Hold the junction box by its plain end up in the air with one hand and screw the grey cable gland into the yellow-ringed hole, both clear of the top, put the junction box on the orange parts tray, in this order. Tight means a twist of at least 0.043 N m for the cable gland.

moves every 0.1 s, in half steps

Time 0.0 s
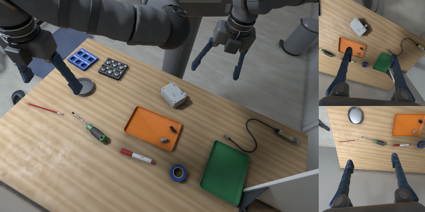C560 R434614327500600500597500478124e510578348 L553619351500600500598500478124e633545373

hold
hold
R496500502501498503500
R490498505502496504500
R482498510503492507500
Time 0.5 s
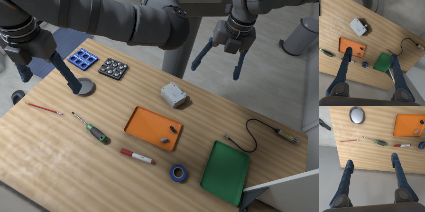C560 R433614328499600501598502479124e510578348 L553619351500600500598500478124e633545373

R474496512504490512500
R466494516507486516500e491528499
R459490519509482520500e488534497
R453488522512478522500e485538498
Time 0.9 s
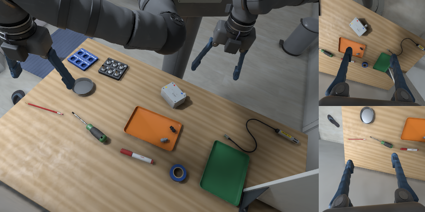C560 R427612331488599504599512489124e508582347 L553619351500600500598500478124e633545373

R448482526515476526500e484542499
R444476529519472531500e483548501
R439470530522468533500e482554503
R439464530528464534500e479558503
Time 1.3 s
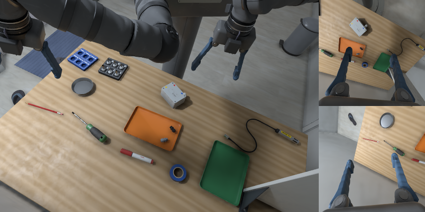C560 R418609335472595511596528506124e505590347 L553619351500600500598500478124e633545373

R439456530533462537500e477564507
R441446529538458541500e475570510
R445436524544456542500e473574514
R451428521551454544500e471578517
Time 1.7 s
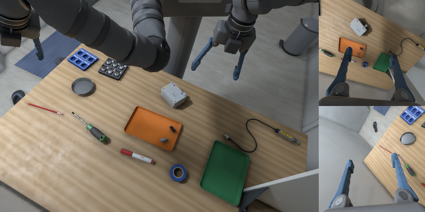C560 R407599341446582521581544538124e501602349 L553619351500600500598500478124e633545373

R461420513559454544500e469582523
R473412505567452547500e466586528
R489406491573452548500e464590534
R507402478581454551500e463592540
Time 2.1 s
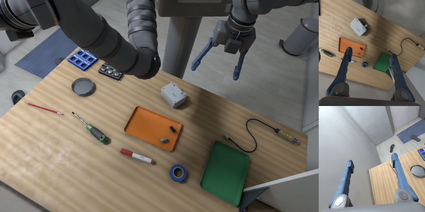C560 R402582342417548528548537580124e495616353 L553619351500600500598500478124e633545373

R528404463590456552500e460594548
R552408448598460554500e458596556
R579418431605462559500e455596564
R607436416610466562500e453596575
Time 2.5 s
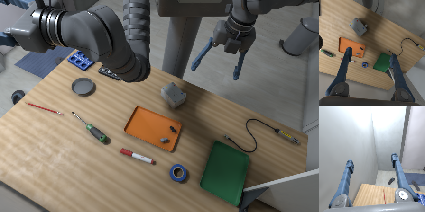C560 R410567334403507521521498598124e488633362 L553619351500600500598500478124e633545373

R633458404614470567500e451594582
R662488396617474573500e447590592
R691522391615476580500e444586600
R720564383608474587500e442576603
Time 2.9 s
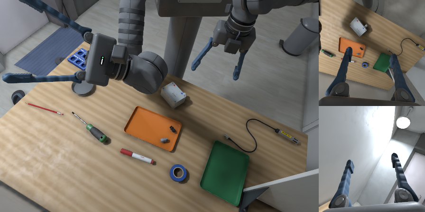C560 R442564313412455486522434572124e480649378 L553619351500600500598500478124e633545373

R745618366587462590500e441562598
R740662355558444581500e440544580
R702678367540436575500e423522558
R626636404533456582500e391498542
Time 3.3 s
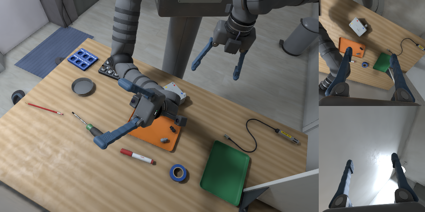C560 R478587291447433448538426556124e471657392 L553619351500600500598500478124e633545373

R550564454527492600500e360476530
R501498491517524612500e345456525
R485466509508540619500e345440525
R489462517500546620500e351428527
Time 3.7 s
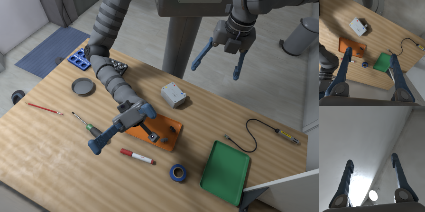C560 R484592286496421438586466538124e446651397 L553619351500600500598500478124e633545373

R509474520495548624500e360416523
R559498518489544637500e373404515
R626540513488534646500e400402494
R664578502496514634500e437416472
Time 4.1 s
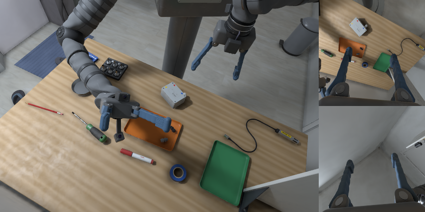C560 R494591289538432437592537515124e424636400 L553619351500600500598500478124e633545373

R666600488512496602500e473438457
R644598477530484569500
R625590474547478546500
R613582481557476533500
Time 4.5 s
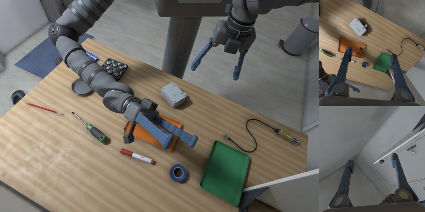C560 R520609286568468434561574527124e421628392 L553619351500600500598500478124e633545373

R605580495559478530500
R596580508559480530500
R586580521558480532500
R572580531554482534500e520460446
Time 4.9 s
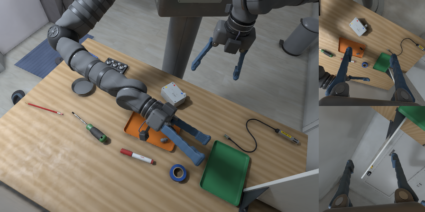C560 R538624286579505439542568560124e425622382 L553619351500600500598500478124e633545373

R559578542552484537500e519460451
R545576552548484540500e521462454
R531570555544486542500
R516566557540486542500
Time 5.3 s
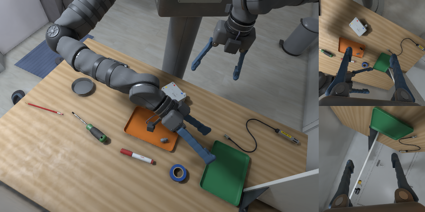C560 R547639295578544455519552583124e429616374 L553619351500600500598500478124e633545373

R503560559536488544500
R492554558533490545500
R481546557531490545500
R470540552526492545500
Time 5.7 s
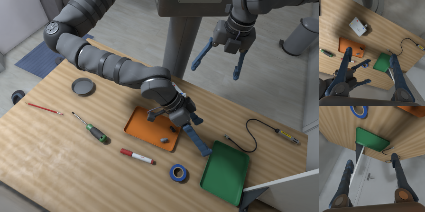C560 R546649306565571471502537593124e432608368 L553619351500600500598500478124e633545373

R462534549523492543500
R458526544520494543500
R454520540517494541500
R450514535515494540500
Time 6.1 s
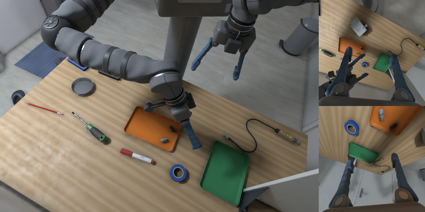C560 R538653314545587482491525597124e434601363 L553619351500600500598500478124e633545373

R449508529512496538500
R449504525511496535500
R451500521508496533500
R452498517507496530500e513474487
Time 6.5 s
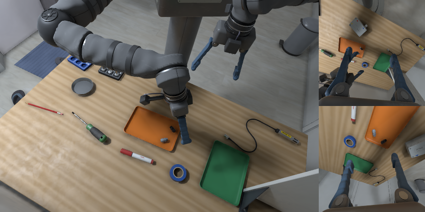C560 R529654318526596488484516597124e436594360 L553619351500600500598500478124e633545373

R457494513504496528500e512478489
R460494511503498525500e511480490
R464492508502498523500e509478489
R468492506502498520500e507480493
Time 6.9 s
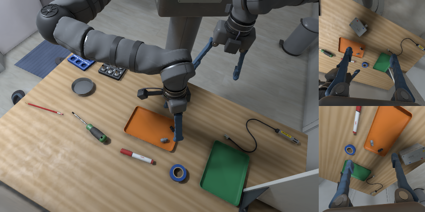C560 R522653320511599490481512597124e437590359 L553619351500600500598500478124e633545373

R472492504501498517500e507484493
R477494502501498513500
R482494503501498510500
R487496501500500507500
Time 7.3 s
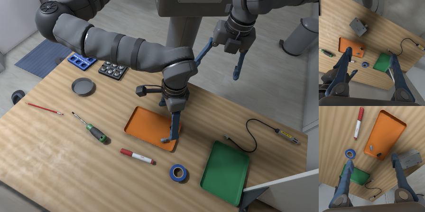C560 R518652321504599490479510597124e438588358 L553619351500600500598500478124e633545373

hold
R497500501501500503500
R500500500
hold
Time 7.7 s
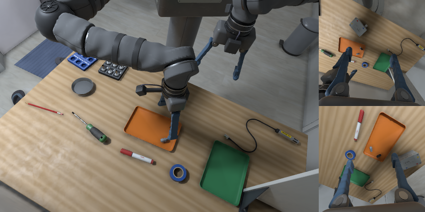C560 R517651321502600491479510597124e438587358 L553619351500600500598500478124e633545373

hold
hold
R501510498500500500460
R501526498500500500460
R500554496500500500460
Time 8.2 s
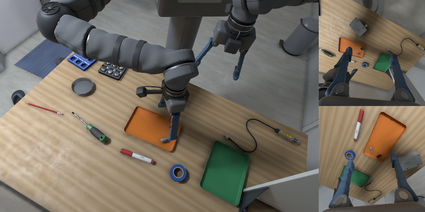C560 R517653321502600491479510597120e438588358 L553619351500600500598500478124e633545373

R501580494500500500460
R503600492500500500460
R504608490500500500460
R501600491498500499460
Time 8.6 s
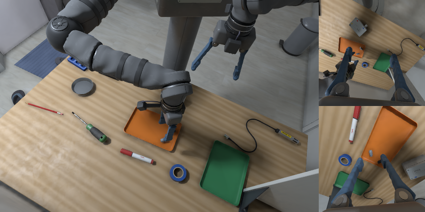C560 R518672319501600491479509597044e440598358 L553619351500600500598500478124e633545373

R501588491498500499464
R501562494
R502540497
R499518497
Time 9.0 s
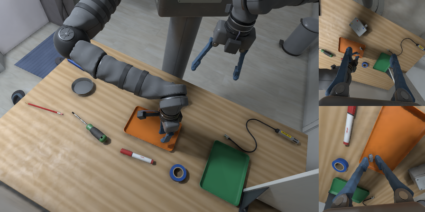C560 R518683318502600491479509597021e442605359 L553619351500600500598500478124e633545373

hold
R500502500
hold
hold
R500506500
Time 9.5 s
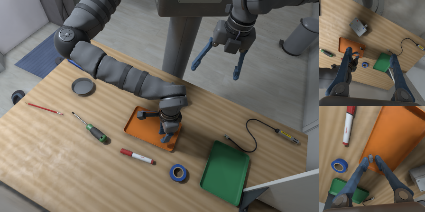C560 R518683318502600491479510597021e442605360 L553619351500600500598500478124e633545373

R500512500
R501520498
R501526498
R499528497
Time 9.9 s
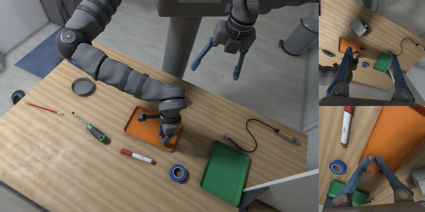C560 R518687317502600491479509597021e443607360 L553619351500600500598500478124e633545373

R499526497
R501520498
R501512498
hold
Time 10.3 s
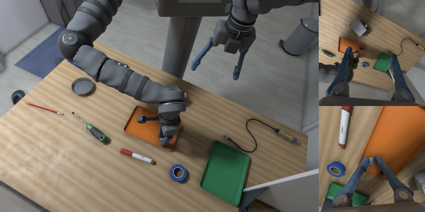C560 R518689317502600491479509597021e444609360 L553619351500600500598500478124e633545373

hold
hold
hold
hold
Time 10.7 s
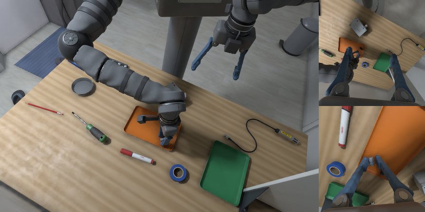C560 R518689317502600491479509597021e444609360 L553619351500600500598500478124e633545373

hold
hold
R500510500498500499492
hold
hold
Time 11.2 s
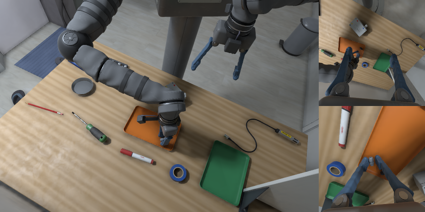C560 R518689317502600491479509597021e443609360 L553619351500600500598500478124e633545373

R500510500500500500500
hold
hold
R498508499500500500497
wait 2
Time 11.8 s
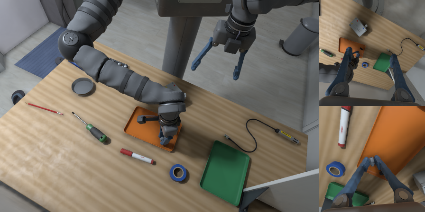C560 R518689317502600491479509597015e444609360 L553619351500600500598500478124e633545373

R498504499 L500500500500500500471
R498500499
R498488499
R498470499
R500448500499504497500
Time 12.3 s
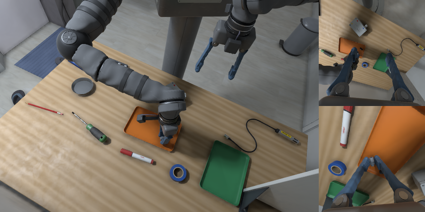C560 R518687317502600491479509597015e443608360 L553619351500600500598500478096e633545373

R502432501500512493500
R502428504503528483500
R503428507507546474500
R505438510513566464500
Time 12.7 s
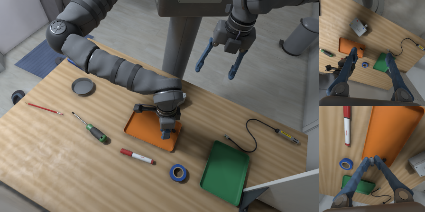C560 R518674318512599492500508600015e438602361 L553619351500600500598500478095e633545373

R507446511520582456500
R507452511528590452500
R507454511535590449500
R506454513542588448500
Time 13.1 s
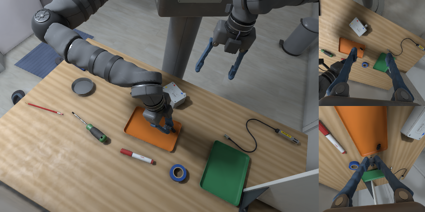C560 R520665320538592495551484584015e427600369 L553619351500600500598500478095e633545373

R506454513546586449500
R506454513552582450500
R507452511559578452500 L500502500
R505452510566572452500 L495512504500492500500
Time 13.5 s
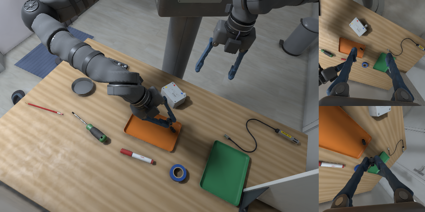C560 R521656323563578497573443538015e417600378 L553620351500600500598500478095e633545373

R504452512570568452500 L487528509500484500500
R504452512575564452500 L477550518500470500500
R504452512581558454500 L468572525500456500500
R503450511585552454500 L458596533500442500500
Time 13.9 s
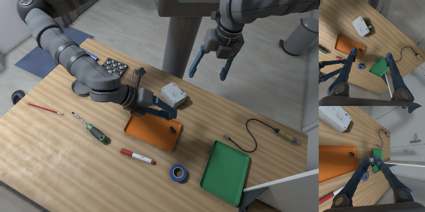C560 R521649325580560500559421485015e412600385 L549627354500600500600500494095e630550370

R503450511587546455500 L451612540500432500500
R504450512591540456500 L449616544500430500500
R504452512593534457500e496538526 L450614542499432502500
R504452512591526460500e507568530 L460606534499442502500
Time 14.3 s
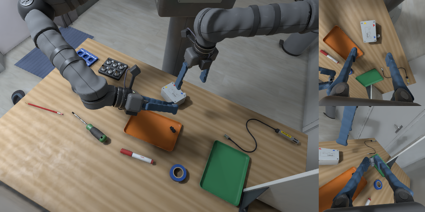C560 R522640327594534503526434430015e410602389 L541648361501600500593499536095e622564364

R504456512584518463500e518598539 L469600528499454502500
R503458511581512466500e530614542 L477590518499466502500
R501462510580508467500e541620544 L483582513499478502500
R497468508570504471500e543604541 L491568506
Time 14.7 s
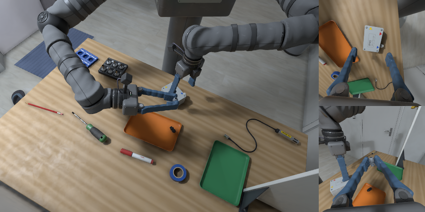C560 R522631329600508505507481402015e414620396 L535666365500600500581500558095e616577362

R497476508552502478500e537576531 L496550502
R500486504532500487500e523546519 L500532500
R501494503516500493500e514524509 L500514500500500500500
hold
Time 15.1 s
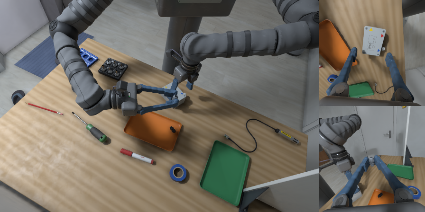C560 R522629330600499505506500400015e419631401 L535672366500600500581500559095e615582362

hold
hold
L500510500
L500520500
L500532500
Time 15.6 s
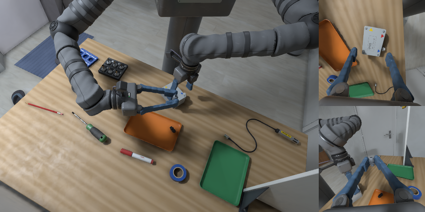C560 R522629330600499506506500400015e419631401 L535673366500600500581500559095e615583362

L498538499
L498540499
L497536501
L499530502e501526503
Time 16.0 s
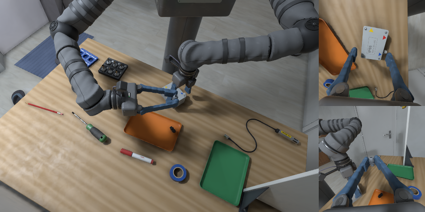C560 R522629330600499506506500400015e419631401 L535679365500600500581500559095e613587362

L500522500
hold
hold
hold
L500500500500500500460
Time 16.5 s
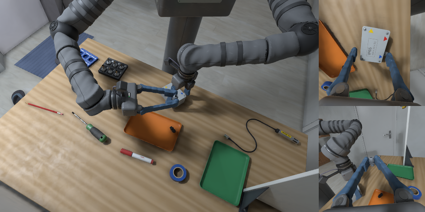C560 R522629330600499506506500400015e419631401 L535683366500600500581500559095e614590363

L500500500500500500460
L500500500500500500460
L500500500500500500460
L500500500500500500460
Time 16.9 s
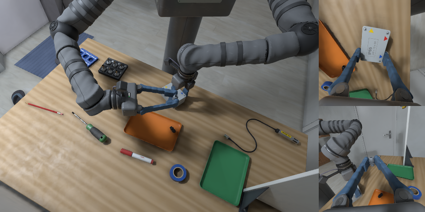C560 R522629330600499506506500400015e419631401 L535683366500600500581500559069e614590363

L500500500500500500490
L500500500500500500490
L500498500500500500490
L500492500
L500480500
L500466500
L501450498499498502500
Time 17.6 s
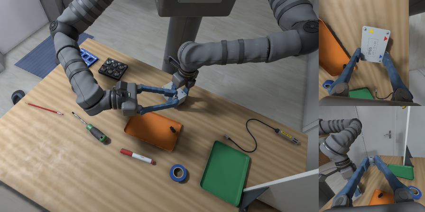C560 R522629330600499506506500400015e419631401 L535681366500600500581500559069e614588362

L502438497500496504500
L506434490496488514500
L511442483494480525500
L516460475494470536500
